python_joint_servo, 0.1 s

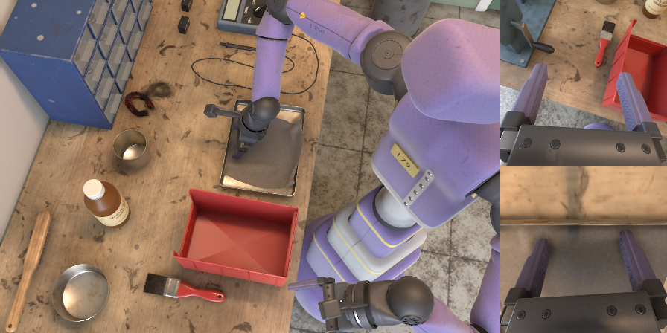R joints 68 82 -121 114 -152 46 105, 242 -343 19, 28 -21 -94, -60 -80 0, 68. L joints 38 36 -24 132 -137 81 22, 394 79 294, 72 -45 -53, -53 -85 -1, 68. Torso joints 508. Camera 501 114 1110, -21 -32 -92, -83 56 -1
right.servo_j([1.190, 1.424, -2.105, 1.983, -2.647, 0.799, 1.827])
right.gripper.move(0.068)
left.servo_j([0.659, 0.634, -0.421, 2.308, -2.384, 1.406, 0.377])
left.gripper.move(0.068)
torso.move(0.508)

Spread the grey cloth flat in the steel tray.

right.servo_j([1.192, 1.430, -2.104, 1.992, -2.648, 0.804, 1.825])
left.servo_j([0.660, 0.634, -0.421, 2.308, -2.384, 1.407, 0.377])
